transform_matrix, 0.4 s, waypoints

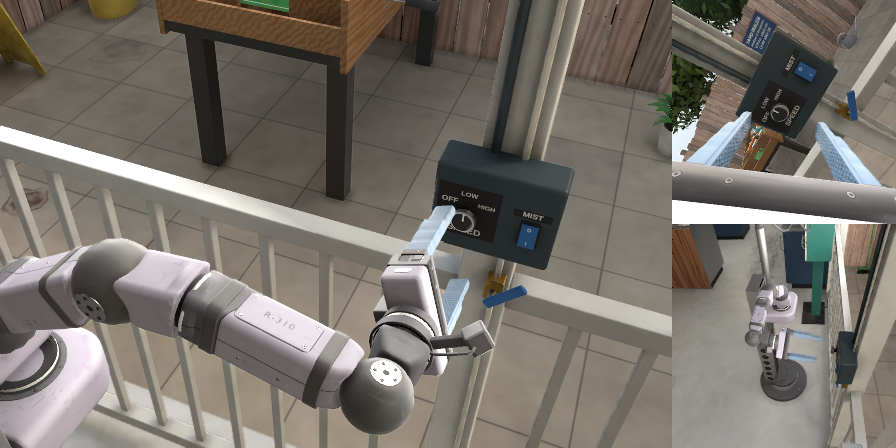R 314 -541 1224, 99 1 -17, -15 -35 -93, 95. Camera -334 -663 1838, 69 30 -66, 41 -91 1
matrix: 0.070 -0.150 0.986 0.314 -0.938 -0.346 0.014 -0.541 0.339 -0.926 -0.165 1.224; gripper: 0.095

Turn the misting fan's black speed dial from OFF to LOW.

matrix: 0.101 -0.239 0.966 0.291 -0.936 -0.352 0.011 -0.542 0.337 -0.905 -0.259 1.226; gripper: 0.128
